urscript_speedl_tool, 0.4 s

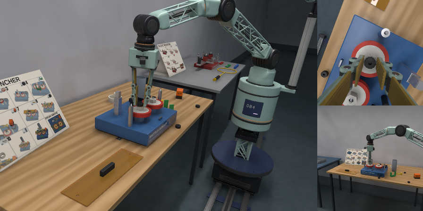R -46 407 1105, 0 100 -1, -99 0 16, 34. Base. Camera 570, 3 36 93, 100 -9 0

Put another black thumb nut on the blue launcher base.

speedl(in_tool([0.000, 0.000, -0.006, 0.00, 0.00, 0.00]), a=5)
rq_move(190)
set_base([0.000, 0.000, 0.000])
